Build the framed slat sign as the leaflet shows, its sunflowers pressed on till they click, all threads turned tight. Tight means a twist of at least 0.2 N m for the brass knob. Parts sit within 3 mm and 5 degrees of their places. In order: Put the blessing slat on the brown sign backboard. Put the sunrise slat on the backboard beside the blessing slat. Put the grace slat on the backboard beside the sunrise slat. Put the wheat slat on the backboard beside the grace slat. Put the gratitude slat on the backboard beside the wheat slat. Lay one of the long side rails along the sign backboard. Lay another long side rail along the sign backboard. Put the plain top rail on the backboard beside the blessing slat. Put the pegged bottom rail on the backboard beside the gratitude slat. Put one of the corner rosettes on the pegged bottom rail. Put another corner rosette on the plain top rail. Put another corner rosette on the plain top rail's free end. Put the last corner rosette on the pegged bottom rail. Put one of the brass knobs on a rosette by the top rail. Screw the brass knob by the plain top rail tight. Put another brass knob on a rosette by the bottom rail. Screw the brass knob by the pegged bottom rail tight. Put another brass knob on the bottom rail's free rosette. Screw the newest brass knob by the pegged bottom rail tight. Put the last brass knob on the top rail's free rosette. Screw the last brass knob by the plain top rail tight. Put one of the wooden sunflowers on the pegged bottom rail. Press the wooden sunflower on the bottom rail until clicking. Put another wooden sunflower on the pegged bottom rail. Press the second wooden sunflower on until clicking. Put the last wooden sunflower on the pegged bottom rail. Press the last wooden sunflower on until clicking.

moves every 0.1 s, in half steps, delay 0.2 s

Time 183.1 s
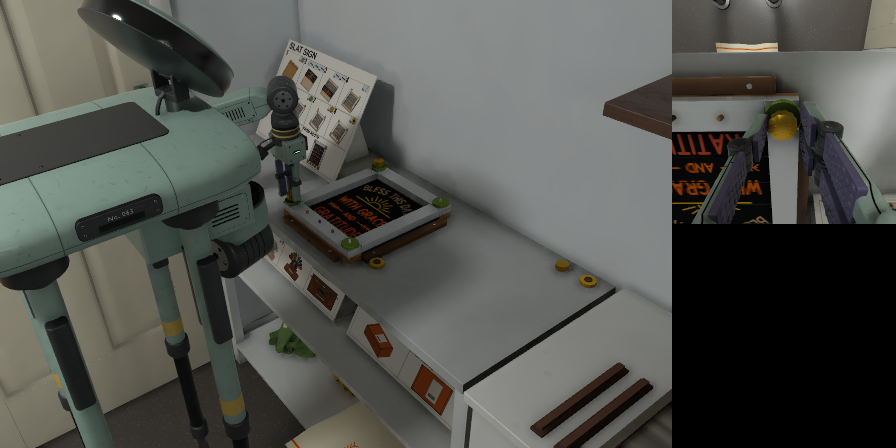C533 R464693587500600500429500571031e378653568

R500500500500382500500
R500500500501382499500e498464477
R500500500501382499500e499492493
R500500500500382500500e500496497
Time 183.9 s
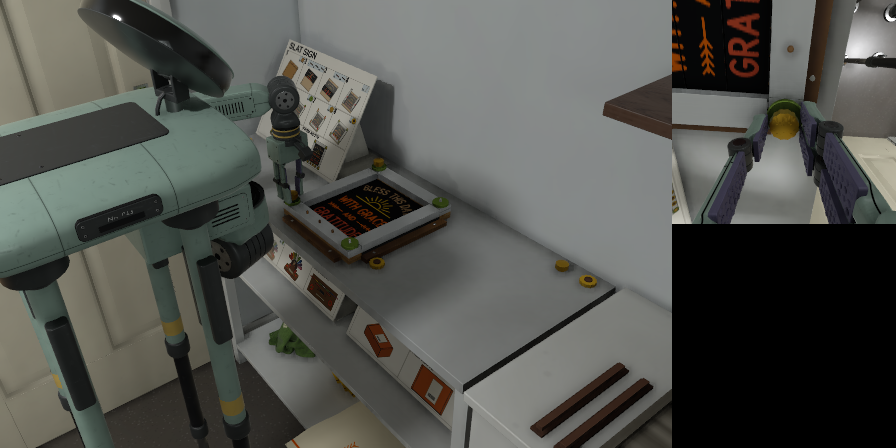C533 R464693587500600500437500422031e378642562

R500500500500384500500e500500500
R500500500500382500500e500500500
R500500500500384500500e500500500
R500500500501380501500e500498500
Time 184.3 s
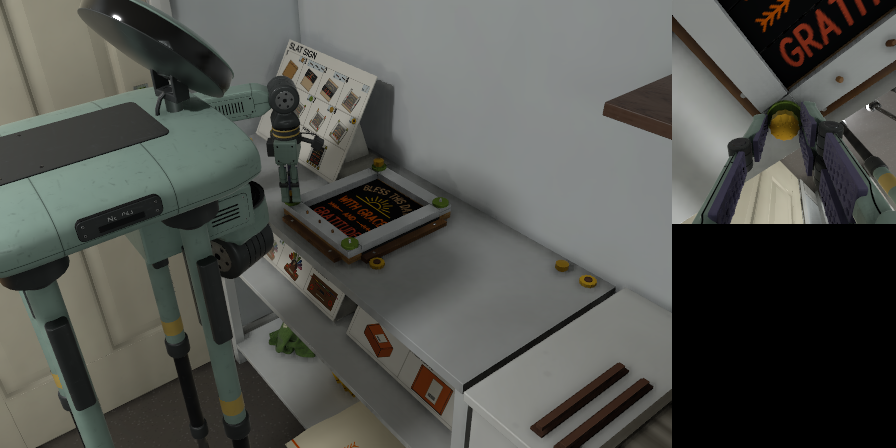C533 R464693587500600500514500401031e378642562

R500500500501380501500e500498500
R500500500500382500500e500502500
R500500500501382499500e499502499
R500500500501382499500e499500499
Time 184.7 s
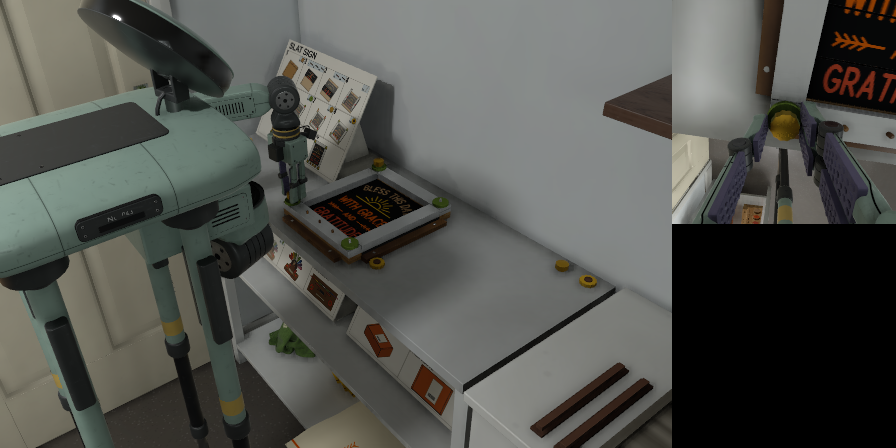C533 R464693587500600500583500445031e378642562

R500500500500382500500e500500500
R500500500500382500500e501500501
R500500500500382500500e500500500
R500500500500390500500e500504503
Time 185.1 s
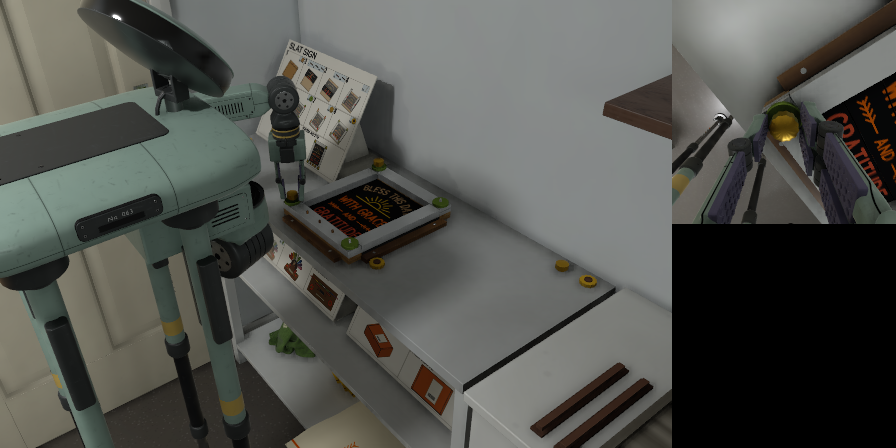C533 R464693587500600500597500524031e378642562

R499500499500430500500
R500500500500478500489
R500500500500542500500e501528516
R500500500500588500500
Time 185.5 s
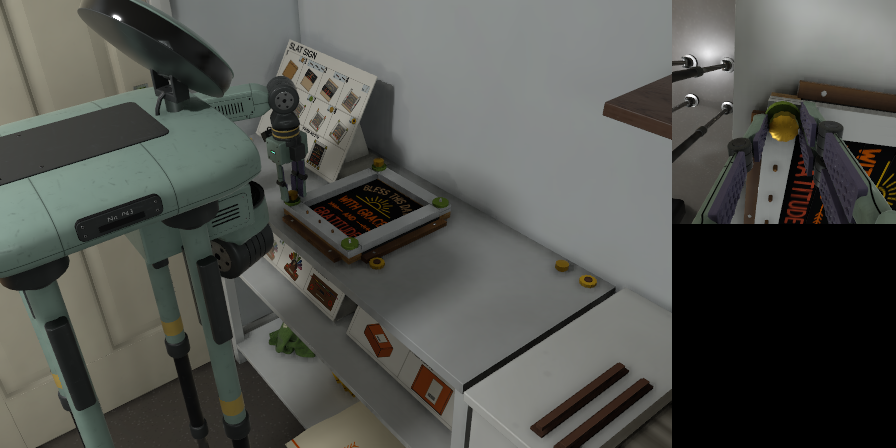C533 R464693587500600500573500569031e378642562

R501500501500612500500
R500500500500618500500e501528516
R500500500500620500500e500498500
R500500500500618500492e500494497
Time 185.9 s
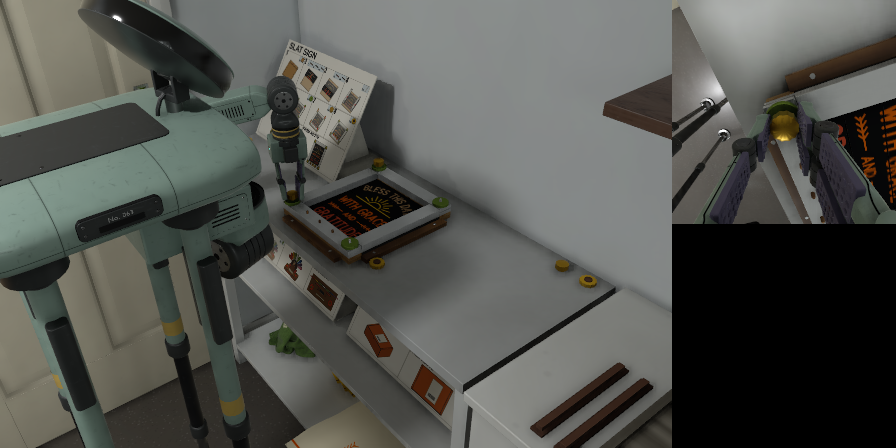C533 R464693587500600500600500505025e378651567

R500500500500618500500e500500500
R500500500500618500500e500500500
R500500500500618500500e499498499
R500500500500620500500e503498500
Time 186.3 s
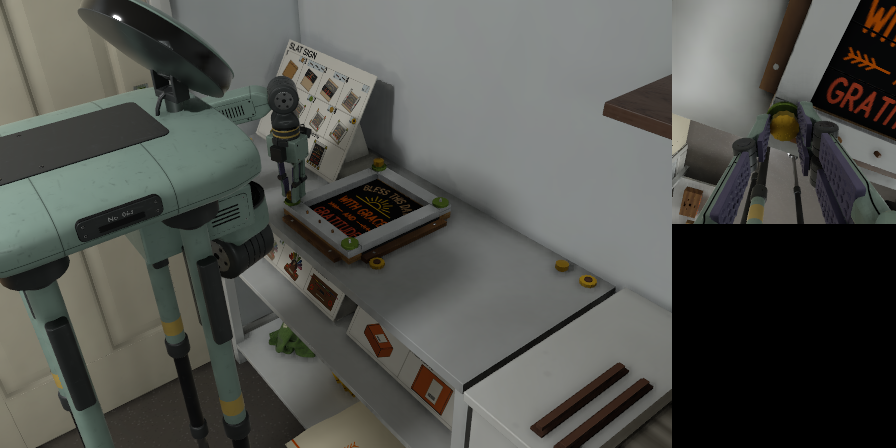C533 R464693587500600500571500430025e378650567

R500500500499618501500e503494500
R500500500499616501500e501504504
R499500501500618500500e500502500
R499500501500618500500e499496496
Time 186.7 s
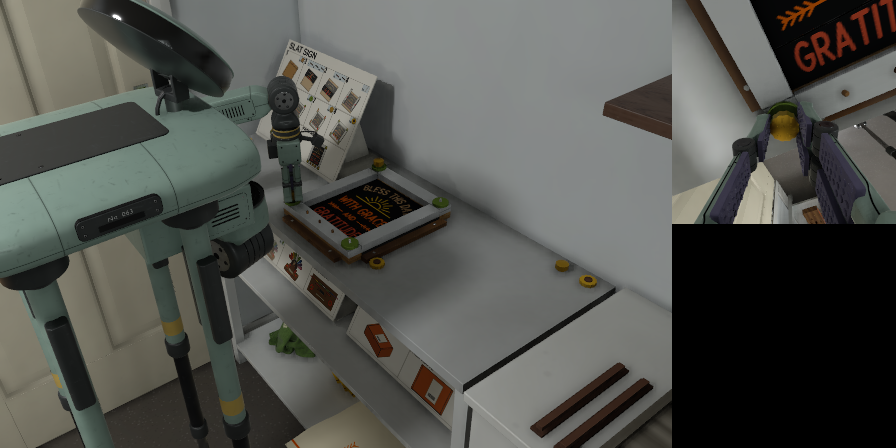C533 R464693587500600500496500400025e378650567

R499500501500616500500e500500500
R499500501500616500500e503498500
R499500501500618500500e503504503
R499500501500618500500e500502500
